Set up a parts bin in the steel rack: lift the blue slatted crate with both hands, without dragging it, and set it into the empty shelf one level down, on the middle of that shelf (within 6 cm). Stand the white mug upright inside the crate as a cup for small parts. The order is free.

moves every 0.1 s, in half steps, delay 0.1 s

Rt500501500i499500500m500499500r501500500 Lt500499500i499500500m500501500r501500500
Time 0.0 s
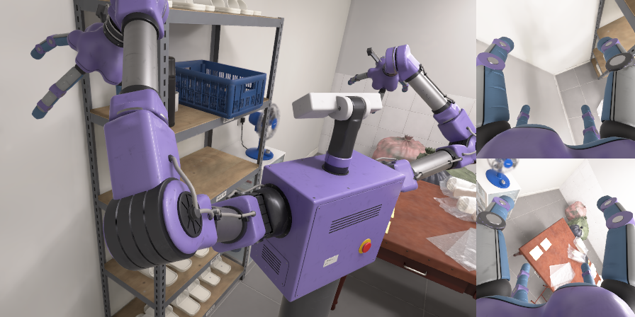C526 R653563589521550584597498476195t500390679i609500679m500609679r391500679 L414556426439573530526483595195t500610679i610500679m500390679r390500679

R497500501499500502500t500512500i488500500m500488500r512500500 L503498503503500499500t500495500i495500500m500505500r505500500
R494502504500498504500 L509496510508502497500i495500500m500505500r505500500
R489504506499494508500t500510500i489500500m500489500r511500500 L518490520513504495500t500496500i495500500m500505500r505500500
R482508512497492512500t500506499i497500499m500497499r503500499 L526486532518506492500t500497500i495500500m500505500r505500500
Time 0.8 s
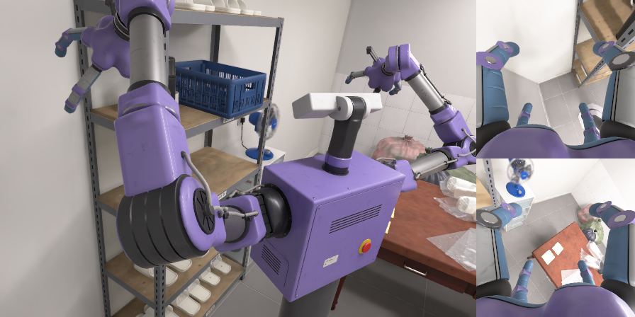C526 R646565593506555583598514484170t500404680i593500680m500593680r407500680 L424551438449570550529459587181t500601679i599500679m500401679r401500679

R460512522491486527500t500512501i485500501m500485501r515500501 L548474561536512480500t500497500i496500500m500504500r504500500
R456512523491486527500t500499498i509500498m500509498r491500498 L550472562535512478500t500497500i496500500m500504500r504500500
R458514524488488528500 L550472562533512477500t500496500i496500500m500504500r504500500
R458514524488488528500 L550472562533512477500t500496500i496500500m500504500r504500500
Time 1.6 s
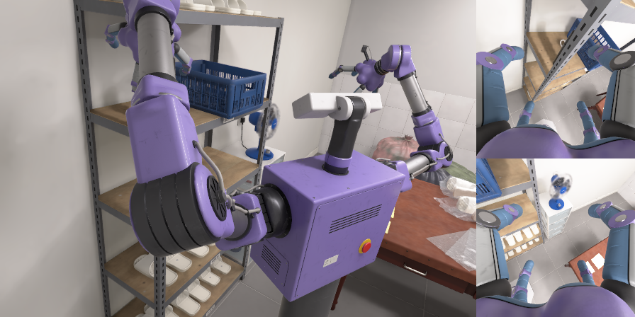C526 R626571603467562571586551496166t500407679i592500679m500592679r408500679 L446538466480549584519417553162t500592679i590500679m500410679r410500679

R453510524485488526500 L545476558532514470500t500496500i495500500m500505500r505500500
R452512526485490526500 L544478560530514469500t500496500i495500500m500505500r505500500
R453512524485490526500 L543478557528514468500t500496500i495500500m500505500r505500500
R455512525483488525500 L542480554528514468500t500496500i495500500m500505500r505500500
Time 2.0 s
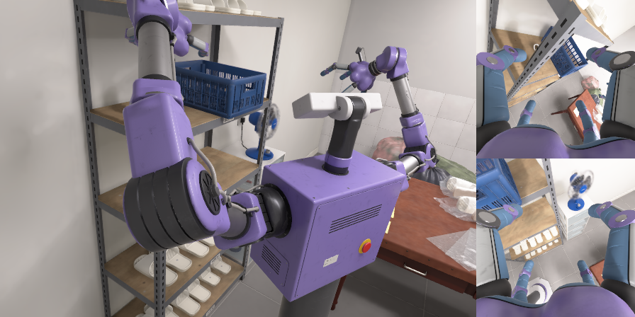C526 R614575608447561558573568495166t500407679i593500679m500593679r407500679 L458532481499531595500405531151t500587679i584500679m500417679r416500679

R452510526483488525500 L539484551529514467500t500496500i495500500m500505500r505500500
R451510525484488524500 L536488548527514466500t500496500i495500500m500505500r505500500
R451512523482490523500 L534490544526514463500t500496500i495500500m500505500r505500500
R453512524481490525500 L533492540525512461500t500496500i495500500m500505500r505500500
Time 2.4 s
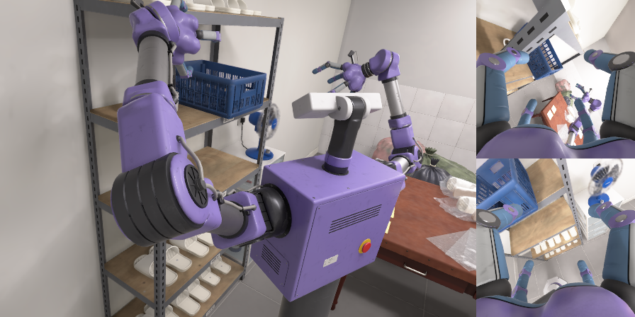C526 R605577612433558547562578492166t500407679i593500679m500593679r407500679 L465528490511513599481403515142t500583679i579500679m500422679r421500679

R451512525481490525500 L526498537523512460500t500496500i495500500m500505500r505500500
R451512525479488524500 L524500530521514459500t500496500i495500500m500505500r505500500
R451512525480488522500 L520504526520514456500t500496500i495500500m500505500r505500500
R451512523480490522500 L516508520517512455500t500496500i495500500m500505500r505500500
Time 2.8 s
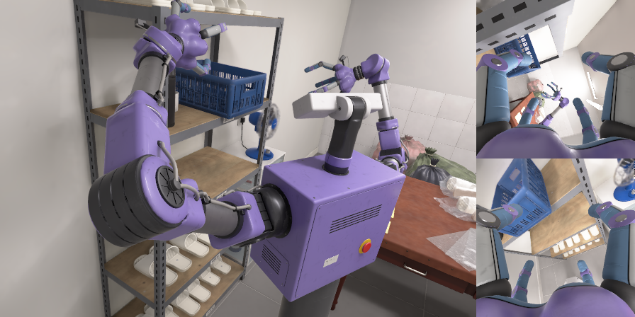C526 R592579618419550530547587482166t500407679i593500679m500593679r407500679 L472527498522489597449414502130t500577679i572500679m500428679r428500679

R457512519481492520500 L514510512513510458500t500496500i495500500m500505500r505500500
R462510519484492517500 L510510506510510461500t500495500i495500500m500505500r505500500
R463510517485492515500 L508512506508512460500t500495500i495500500m500505500r505500500
R458512517482492516500 L507512505507514457500t500495500i495500500m500505500r505500500
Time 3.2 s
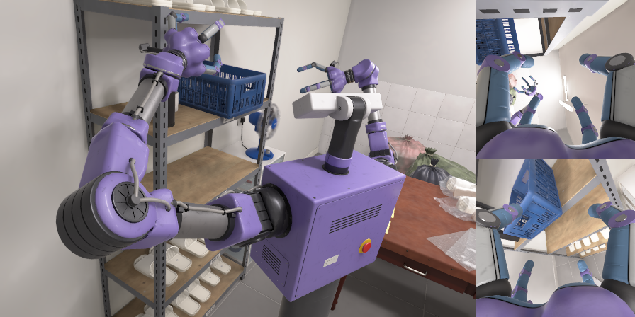C526 R584581621412543519537589474166t500407679i593500679m500593679r407500679 L474528500523476594428431500120t500573679i568500679m500433679r432500679

R455512520481490520500 L507516505503514451500t500495500i495500500m500505500r505500500
R452514521478488521500 L507518505499518445500t500495500i495500500m500505500r505500500
R448514522476488520500 L505518504496520442500t500495500i495500500m500505500r505500500
R446514521476488520500 L504516506494522441500t500495500i495500500m500505500r505500500
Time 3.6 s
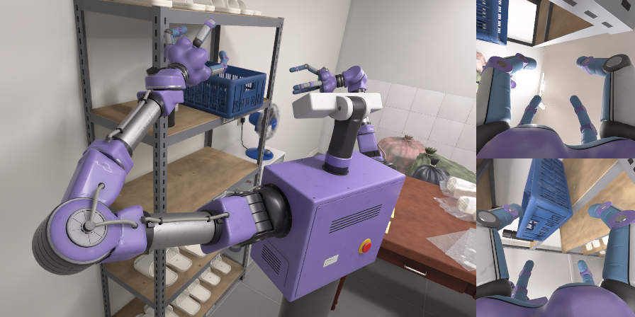C526 R574584624405531506527589463166t500407679i593500679m500593679r407500679 L475531501523466591408463510109t500567679i562500679m500438679r438500679

R446516521476488520500 L504516506492524440500t500495500i495500500m500505500r505500500
R447518519476490520500 L504518510490524442500t500495500i495500500m500505500r505500500
R445516518476490520500 L502518512488524441500t500495500i495500500m500505500r505500500
R446516516477488519500 L503520514485526442500t500495500i495500500m500505500r505500500
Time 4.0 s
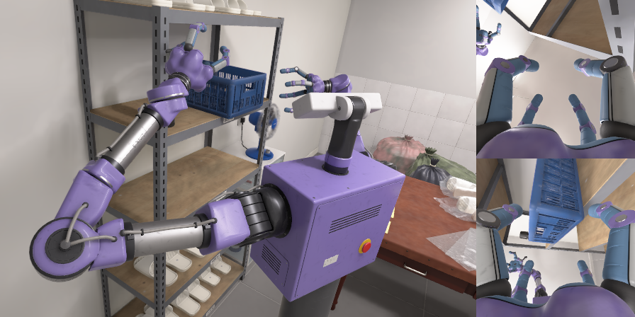C526 R562587628402517493518584449166t500407679i593500679m500593679r407500679 L476535502523461589404507528097t500561679i556500679m500444679r443500679

R447516517478488517500 L501522518484526444500t500495500i495500500m500505500r505500500
R455514514480490516500 L500524522485522448500t500494500i495500500m500505500r505500500
R466512510486494512500 L503524523484520456500t500494500i495500500m500505500r505500500
R476508505490496509500 L507522520484518461500t500494500i495500500m500505500r505500500
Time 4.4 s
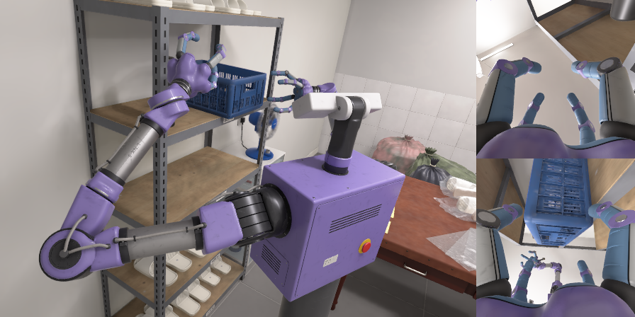C526 R551589631402503483513577437166t500407679i593500679m500593679r407500679 L476540507523462589422548541085t500554679i551500679m500450679r449500679

R481506503491496507500 L506520522485516463500t500494500i495500500m500505500r505500500
R485504505494496504500 L506524526483514467500t500495500i495500500m500505500r505500500
R488504504497498503500 L509524530483514469500t500495500i495500500m500505500r505500500
R493502501497500503500 L512524529481512468500t500495500i495500500m500505500r505500500
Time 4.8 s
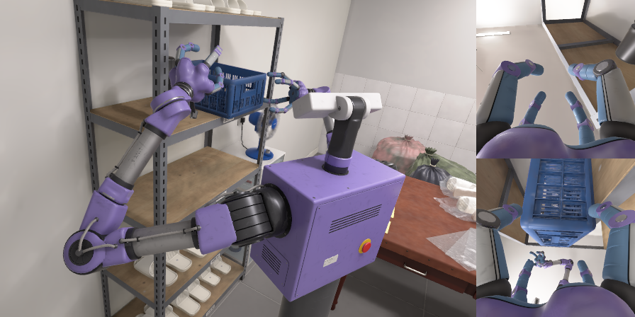C526 R547590632402497480512574434166t500407679i593500679m500593679r407500679 L478545512524466591443571542072t500547679i545500679m500455679r455500679

R497502501497500501500 L512526533481512468500t500495500i495500500m500505500r505500500
L511526535481510468500t500495500i495500500m500505500r505500500
L512528538479510467500t500495500i495500500m500505500r505500500
L513530542477510467500t500495500i495500500m500505500r505500500
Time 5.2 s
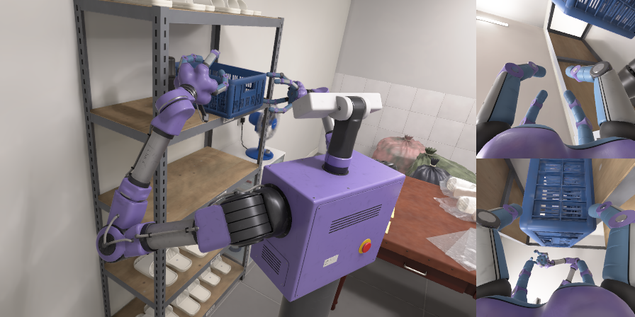C526 R546591632402496480511573433166t500407679i593500679m500593679r407500679 L480551519525473593467588535060t500541679i539500679m500461679r461500679

L511532546475508466500t500495500i495500500m500505500r505500500
L510532548474506463500t500495500i495500500m500505500r505500500
L509532551474506463500t500495500i495500500m500505500r505500500
L508536560472506462500t500495500i494500500m500506500r506500500
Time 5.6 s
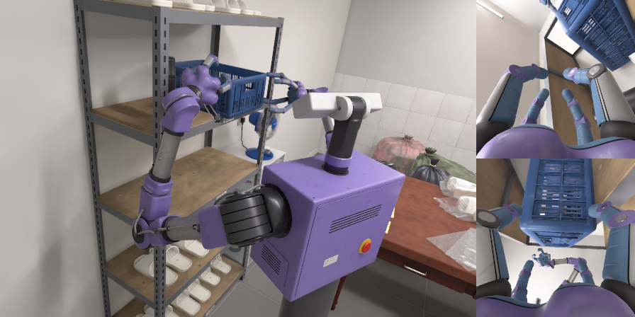C526 R547591632402496480511573433166t500407679i593500679m500593679r407500679 L483558529525483595494598519048t500534679i534500679m500467679r466500679

L506540568468504458500t500495500i494500500m500506500r506500500
L506542574465502455500t500495500i494500500m500506500r506500500
L503544577464500457500t500495500i494500500m500506500r506500500
L499544580464496457500t500495500i494500500m500506500r506500500
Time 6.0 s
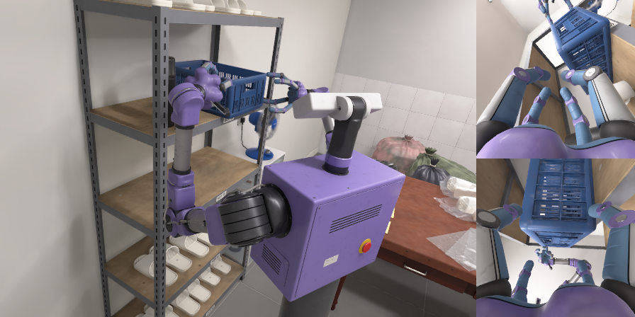C526 R547591632402496480511573433166t500407679i593500679m500593679r407500679 L484567544525497597526597496035t500528679i527500679m500473679r473500679

L496544583463494459500t500495500i494500500m500506500r506500500
L492542581464492461500t500495500i494500500m500506500r506500500
L488538571469492465500t500495500i494500500m500506500r506500500
L491532557475492472500t500495499i494500499m500506499r506500499
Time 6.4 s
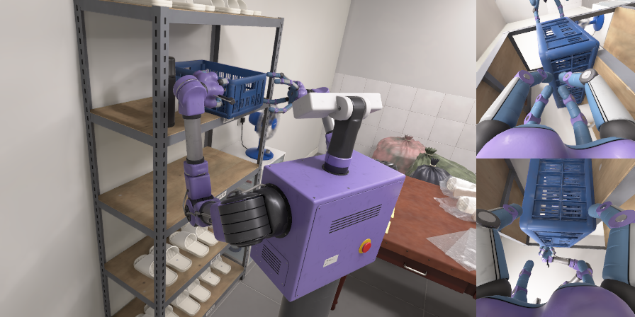C526 R547591632402496480511573433166t500407679i593500679m500593679r407500679 L483577562524516596554580474022t500522679i520500680m500480680r480500680

L494524541482492482500t500494500i493500499m500507499r507500499
L496512524489494489500t500495500i494500499m500506499r506500499
L498506510t500495500i495500500m500505500r505500500
Lt500495500i495500500m500505500r505500500
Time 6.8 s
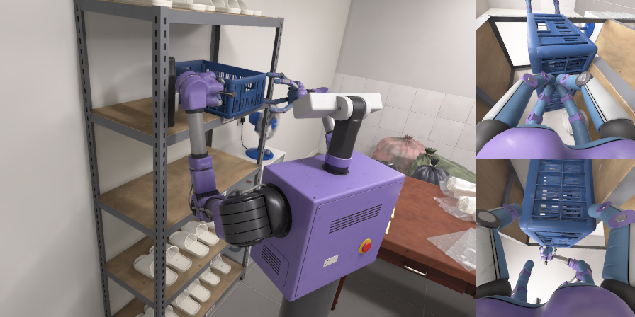C526 R547591632402496480511573433166t500407679i593500679m500593679r407500679 L482582570523524594565569467009t500515679i513500679m500487679r487500679

Lt500495500i495500500m500506500r505500500
Lt500495500i494500499m500507499r506500499
R498500499 L499500502t500493499r506500498
R492500503 L497500507t500496498i493500497m500507497r507500497
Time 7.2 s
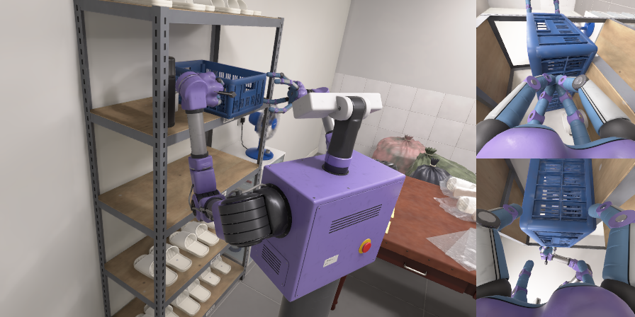C526 R547591632402496480511573433166t500407679i593500679m500593679r407500679 L482582570522524595565569467004t500512680i512500681m500489681r488500681

R482500506t500501500i499500500m500499500r501500500 L494502515498500499500t500493496i490500495m500510495r510500495
R470500509 L490506524
R462502512t500502500i498500500m500498500r502500500 L490506528m500510495
R460500514500502500500 L491506533
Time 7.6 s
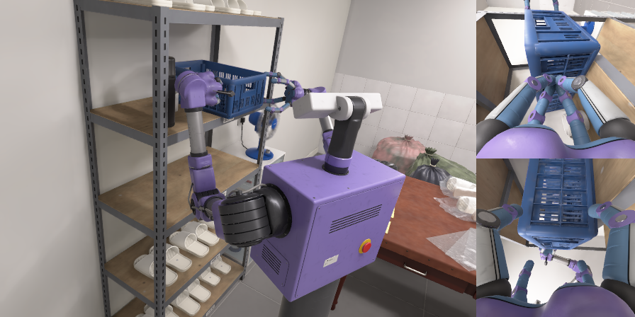C526 R542591633402496479511573433165t500408679i592500679m500592679r408500679 L481583574522525594565569467003t500511680i511500681m500489681r489500681

R462500514i498500501m500498501r502500501 L491506531
R467500512t500505501i492500501m500492501r508500501 L492506525t500494497m499509495
R474500506t500504500i496500500m500496500r504500500 L493504521
R482502497t500504500 L499500517r509501496
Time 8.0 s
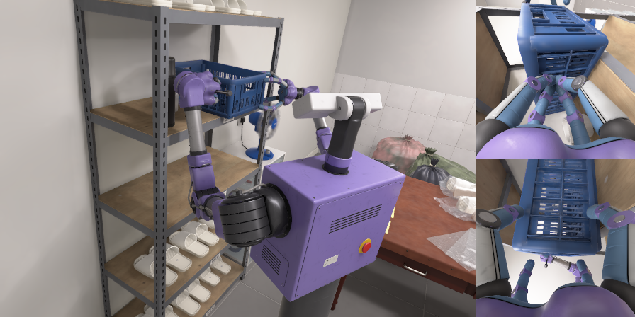C526 R534591636402496480511573433154t500412679i586500679m500586679r414500679 L479584580522525594565569467002t500511680i511500681m500489681r489500681

R489500491t500503500i496500500m500496500r504500500 L506500518i492501496m500509495
R489500489t500498500i499500500m500499500r501500500 L507500514i492501495r508501495
R490500487t500501500i494500500m500494500r506500500 L505500513r508501495
R491500485t500511501i484500500m500484500r516500500 L506500511t500494496m500508495
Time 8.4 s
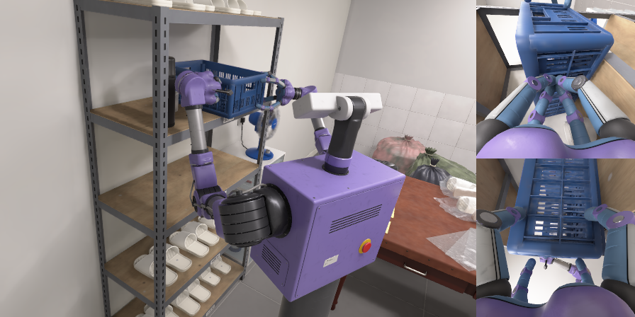C526 R531591634402496481510573432153t500412679i584500679m500584679r416500679 L480584583522525594565569467002t500512680i510501680m500490681r489501681

R491498481t500504501i501500500m500501500r499500500 L508502512
R488496476t500505501i502501500 L509502515t500490494i486501493m500516491r516501491
R487496475t500506501 L510502517t500482489i475501484m501528482r528501482
Rt500510501 L511502515t500476484i467501476m501537473r536500474
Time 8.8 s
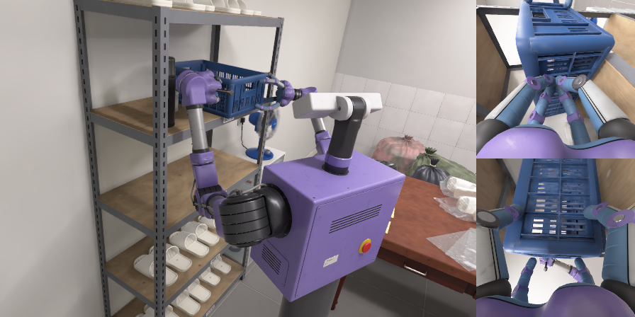C526 R531591633401496484508572431155t500408678i586496679m500583679r417500679 L480584584522525594564569467002t500511679i508500679m499489681r489500680

R487494479t500512501i499506500 Li467501476
Rt500514501
Rt500515502i498507501 Lt500476485
Rt500516502i498508501
R486496481508492501500t500517502i497509501 L512498512503502499500
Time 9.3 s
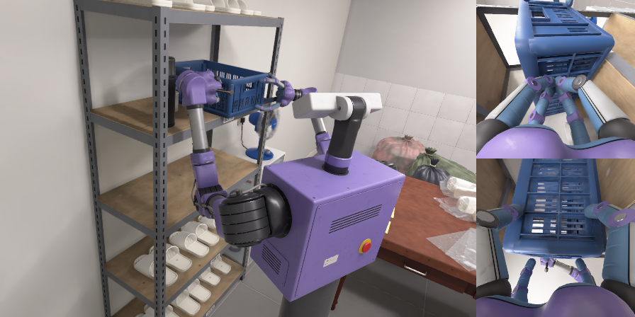C526 R531591633401495485507571430157t500408678i587496678m500585679r415500679 L480584584521525594564569467000t500509679i508499678m499490680r490500680

R484496480510494502500t500516502i498508501 L512498512504502502500i467501476
R482496480509494504500t500511501i493504501m500496500r504500500 L512496512506502502500
R482496480509494504500t500511501i490501501m500492500r508500500 L512494512506502502500
R482496480511494505500 L514494512506502502500
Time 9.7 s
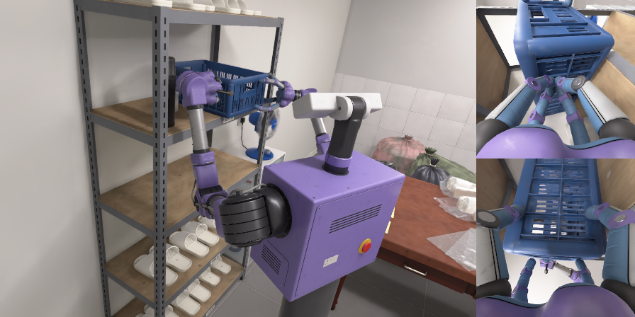C526 R531591633401493488503573431155t500409678i587499678m500583679r417500679 L480584584521524595562571468000t500509679i508498679m498489680r490500680

R484492480510494506500t500510501i491501501m500495500r504500500 L515490511507502505500
R484480480511494509500t500510501i494502501m502498500r499500500 L518480510507502505500m502537473
R487470479513494510500t500509501i495502501m502499500r497500500 L518472508506502502500
R487464479513494510500i497502501m503500501r496500500 L518468508506502502500
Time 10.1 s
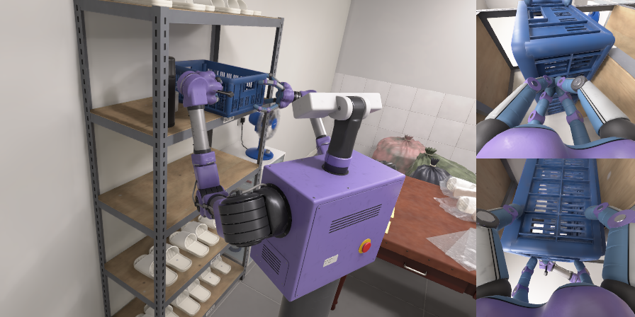C526 R530591633401491490500574432156t500407678i586498678m497582678r422500679 L480582584520523595559575470000t500509679i508498679m498489681r490500680

R487466479t500509501m503500501r496500500 L518470510
R486476481512494507500i497502501m503500501 L518480510504502500500
Rt500509502i497503501r497500500
Ri498503501
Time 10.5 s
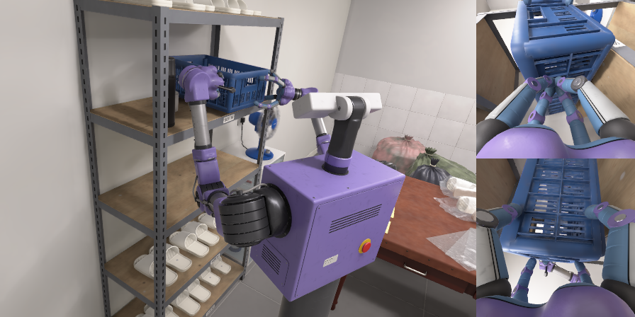C526 R530587632401490490499574433160t500406677i587497678m497585679r418500679 L481578584519522596558577471000t500509679i508498679m498489681r490500680

Ri497503501r499500500
R489488480t500512501i494503501m504495500r503500500 L514496508
R494488474514494508500t500515501i490503501m504491500r507500500 L518494503504506500500
R501488466515494511500 L526494494510510502500
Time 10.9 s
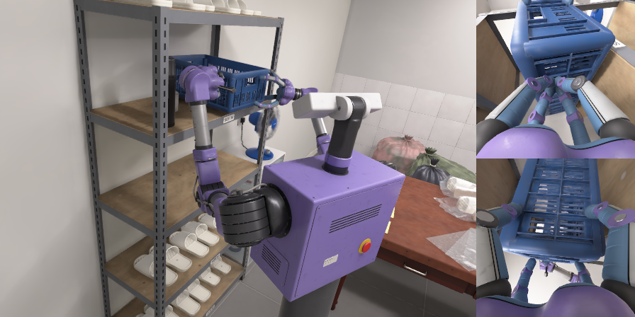C526 R531587632401489490498574433161t500405678i587497678m496586678r418500679 L481577583519521596557577472000t500509679i508498679m498489681r490500680

R513488453516494513500m504491501 L537492483514516504500
R522488442519494517500t500514502i491503501m504492501r502500500 L546492472519520506500
R531494431522494520500t500512502i493503501m504494501r499500500 L553494461522526509500r536500474
R533502425524494521500t500511502i495503501m504495501r498500500 L557500457524528510500
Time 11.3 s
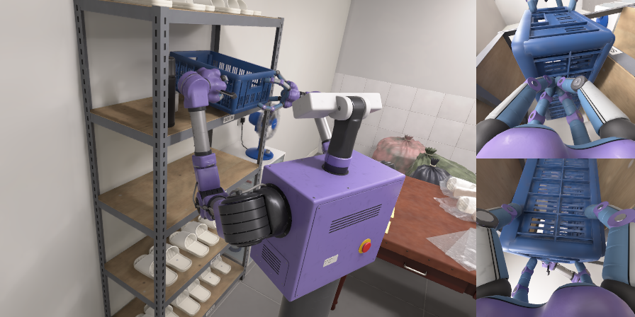C526 R537586625402483491493577437161t500405677i587497678m496586678r421500679 L487576577529512595550583474000t500509679i508498679m498489680r490500680

R533510421523494523500i496503501m504496501r497500500 L557508452523528512500
R533516416523494523500t500510501m504497501r497500500 L556516448523528512500
R530524413525494523500i497503501r497500500 L555524445523528512500
R526534411525494523500t500511501i496503501m504496501r499500500 L554532442522528514500
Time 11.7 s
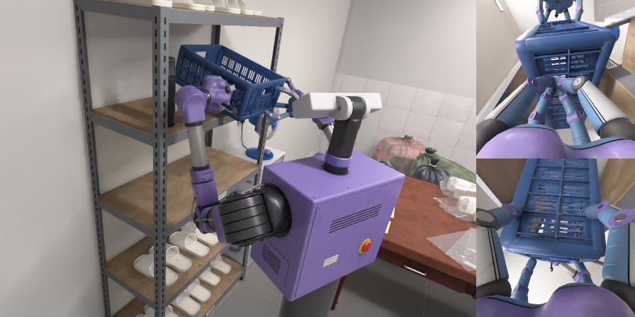C526 R546591612405471490482580443162t500405677i587497678m496586678r419500679 L497579563545500589538590481000t500509679i508499679m498490680r490501680

R523544408525494523500t500512502i494504501m503494501r502500500 L552542437522526516500m502536474
R521552407528494522500t500513502i492504501m503492501r504500500 L549550434522526516500
R517558407528492522500t500514502i491504501m504491501r505500500 L547558433521524513500
R514564408526492522500r503500500 L545564434519522512500
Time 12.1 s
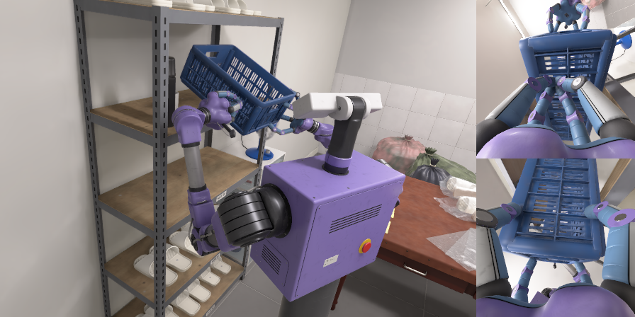C526 R554602596410459486470582452163t500404677i586496678m495586678r420500679 L506588547560492579525596490000t500510679i508499679m499490680r491500680

R514566408525492519500t500514502i493504501m505493501r501500500 L542568435517520511500
R514566408523494518500t500513502i494504501m505494501 L544570436515520511500
R515568411523496518500i495504501r499500500 L542572440515520511500
R517570414525496517500t500512502m505495501 L542574442513520510500r534500475
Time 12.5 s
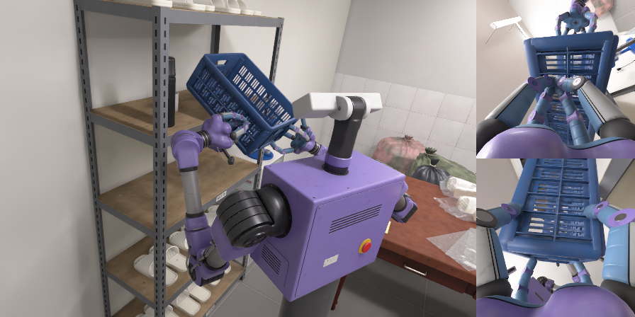C526 R559619581416449482460581457163t500404677i586496678m495586678r420500679 L514603531570489570516599500000t500509679i508499679m499489681r491500679

R518570414524498514500i496504501m505496501r498500500 L543576444511520509500
R520568415522500514500 L542576446512518507500
R525568415523500512500 L543576449512518507500
R524568417521500511500m505495501 L543576449510516506500
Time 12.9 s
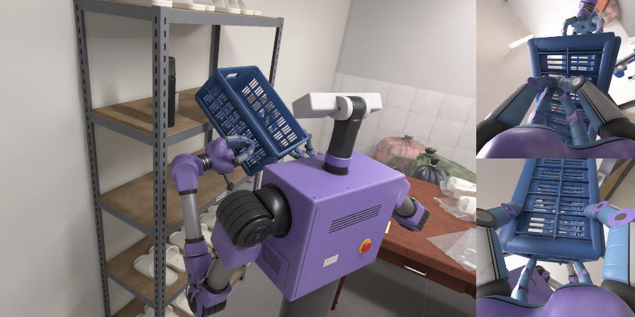C526 R566636567421442479452579463163t500403677i586495678m495586678r418500679 L521619517579487560510599507000t500509679i508499679m499489681r491499679

R525568419520502508500t500514502i494505501r501500500 L542578450509516504500
R527568420521502507500m505494501r502500500 L542580452507514503500
R525570424518502503500 L540584456504510502500
R523574429513500499500i494505502 L538590462501506498500
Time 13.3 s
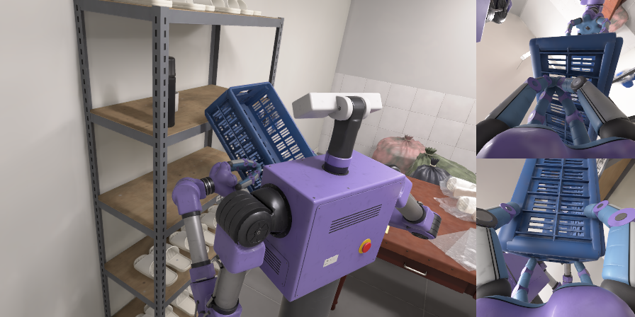C526 R575654554424438480446578468163t500403677i587495678m495586678r419500679 L529636505584486552509599512000t500509679i508498679m499489681r491499679

R517578438510500491500m505495501 L533596468496502494500
R509582452506498485500i494505502m504495501r499500500 L523602481491496490500
R496582468501498481500 L509604499485488485500
R481578488498498478500i493506501m503494501r500499500 L498602516482484482500
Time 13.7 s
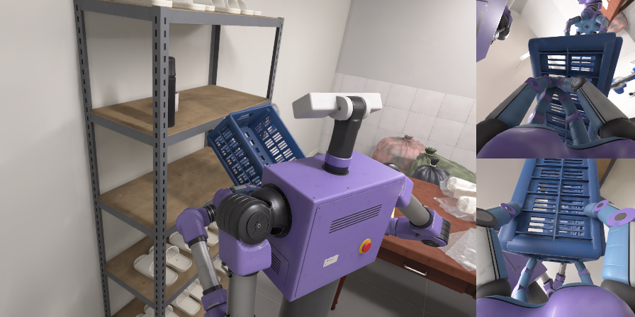C526 R581673545419443484451580464163t500403677i588494678m497586678r420500679 L532657498582483554515599508000t500509679i508498679m499489681r491499679

R466568508497496475500t500515502i491506501m503493501r502500500 L486592533480482481500
R453558524497494475500m503492501r503500500 L473582549480480481500
R438544539497494477500r502500500 L461568562480478481500
R426530552498494480500i492506502m504493501 L455554572480478481500
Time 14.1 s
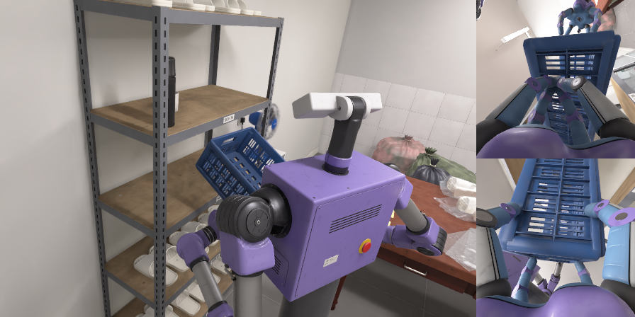C526 R576690551410457489466582453163t500403677i588494677m496586678r421500679 L525676505571481568529596496000t500508679i508498679m499489681r491499679

R418514561501494483500t500514502m504494501r499500500 L448536578484478482500
R412502565504494486500i493506502m504495501r498500500 L442522582486478486500
R408492566505494489500t500513502 L439508583488478486500
R408484566505494489500 L439500583490478487500
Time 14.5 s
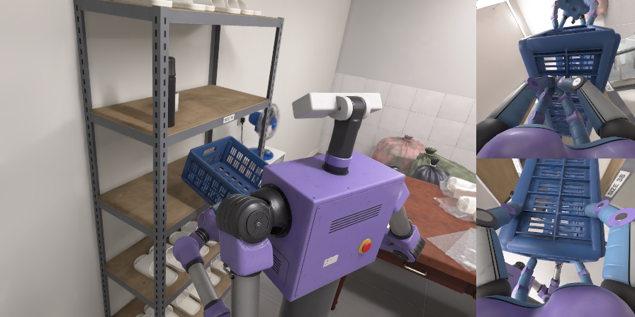C526 R562696566406468490479581445163t500403677i588495678m496586678r420500679 L511684520556483581541591491000t500508679i508498679m499489681r491499679

R408480565506494492500t500514502i492505502m505494501r501500500 L440494581492478488500
R408478565508494492500t500515502i491505502m504493501 L439490583494480489500m501538472
R408474566509494495500m505492501r502500500 L439488583494478489500
R408474564509494495500 L439486583496478490500
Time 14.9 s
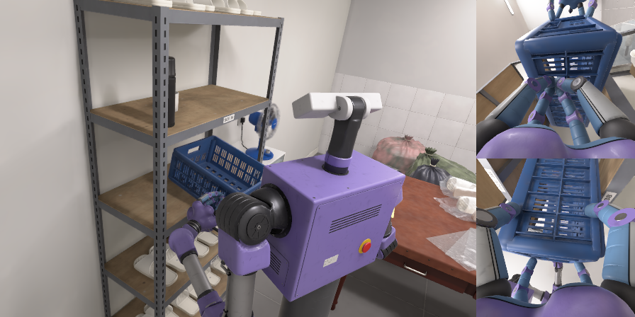C526 R545694583404476489487579440163t500403677i588495678m495586678r421500679 L495684535542484589550586492000t500508678i508497679m499488681r491499680

R407474563509494495500m505493501 L440486581496476490500
R407474563509494495500r499500500 L437488582496476490500
R407476563509494495500t500514502i492505501 L439488583498474490500
R408478564508494497500m505494501 L439490583498472490500
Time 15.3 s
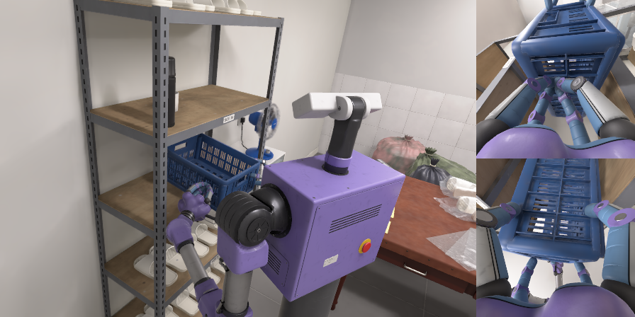C526 R529692599402482488493577437163t500403677i588495678m495586679r421500679 L480683550525485596557582498000t500507678i508497679m499488681r491498680

R411482563508494497500 L442492582496472490500t500479486
R415486558508494497500 L448496578498474490500
R427492545508494497500t500514502 L462500566498476490500
R442498530510494498500 L474506552498482490500
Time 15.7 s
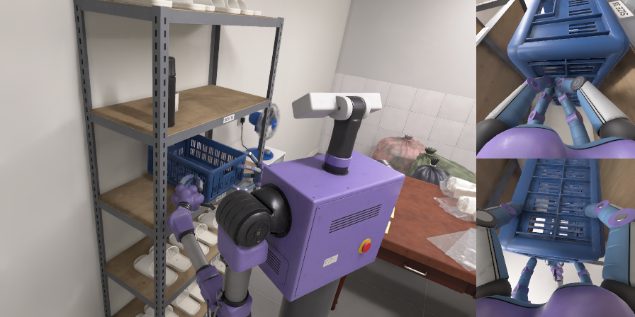C526 R514691615402486487498575434163t500403677i588495678m495586679r421500679 L466683565505486599562578508000t500507678i508497679m499488681r491498680

R461504510510494498500 L488512534499490493500
R474510496509494499500 L498516521498496495500
R481508488509496499500 L505514515498500495500
R482504486509496499500 L505510513498502495500m501539472
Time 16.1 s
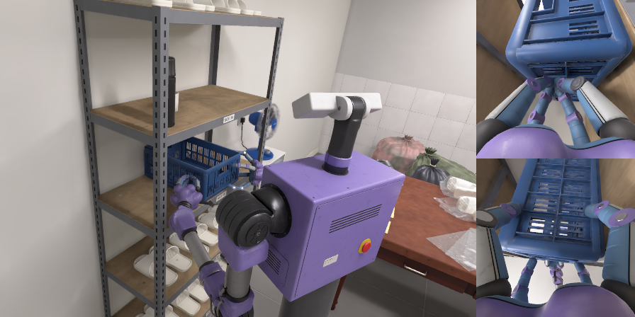C526 R509694619401490487502573432163t500404677i588496678m495586679r421500679 L462687569497489599565576511000t500507678i508497679m499488681r491498680

R482504486509494499500 L505506513498502495500
R484504487506494500500 L505502513
Rt500515502i491505501m503493500r501500500 L505500513
hold
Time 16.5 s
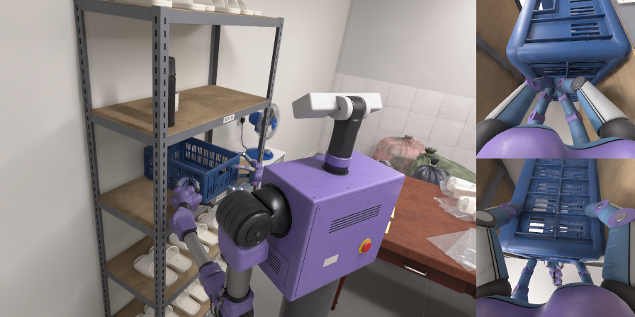C526 R509696619401491487502574432163t500403677i588494678m498586679r421500679 L462690570497490599567574509000t500506678i508497679m499488682r491498680

L506496511
hold
R488496488t500509501i494504501m502496500 L505496509
R493496495505494498500t500502500i499501500m500499500 L503498503
R501496503504494495500t500498500i502500500m500502500r498500500 L500500496
R512498512504494495500r497500500 L498502488
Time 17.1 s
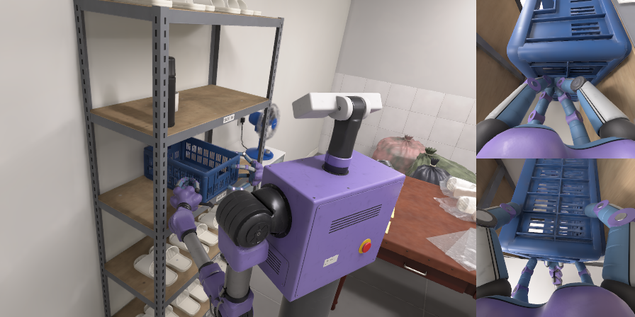C526 R509695620401492487503574432162t500404677i588495678m498585678r421500679 L462689569497490599567574509000t500508678i508497679m499488681r491498680

R522496516502496494500m500502500r498500500 L499502482t500479486i467502477m501537474r534501476
R532488507t500502501i501501500m501503500r492500500 L504500476t500488491i479502486m501525483r522501485
R544482494t500505501i501503501r491500500 L509498469t500500497i497502495m501507493r505501495
R555478488497502501500t500506502i501504501m502502501 L513498464t500515500i519502501m501488496r480501501
